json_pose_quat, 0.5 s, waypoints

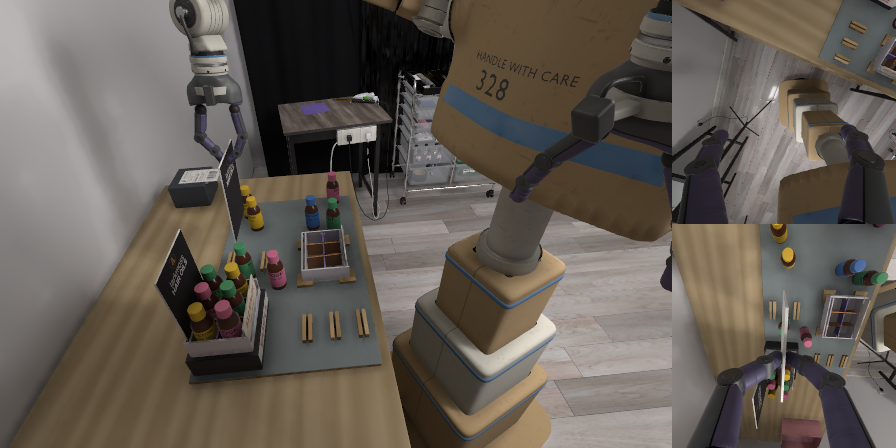R 489 -322 296, 10 11 -99, -91 40 -5, 0, tips 0 -8 145, 0 6 146. L 242 192 376, 0 0 -100, 0 -100 0, 126, tips 0 75 146, 0 -74 147. Base. Camera 564 300 591, -34 -70 -63, -88 47 -4
{"right": {"position": [0.489, -0.322, 0.296], "rotation": [0.072, -0.546, 0.835, 0.018], "gripper": 0.000, "thumb": [0.000, -0.008, 0.145], "index": [0.000, 0.006, 0.146]}, "left": {"position": [0.242, 0.192, 0.376], "rotation": [0.000, 1.000, 0.000, -0.002], "gripper": 0.126, "thumb": [0.000, 0.075, 0.146], "index": [0.000, -0.074, 0.147]}, "base": [0.000, 0.000, 0.000]}

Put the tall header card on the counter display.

{"right": {"position": [0.396, -0.275, 0.257], "rotation": [0.059, -0.545, 0.836, 0.037], "thumb": [0.000, 0.004, 0.139], "index": [0.000, -0.011, 0.137]}, "left": {"position": [0.242, 0.191, 0.376], "rotation": [0.000, 1.000, 0.000, -0.001]}}
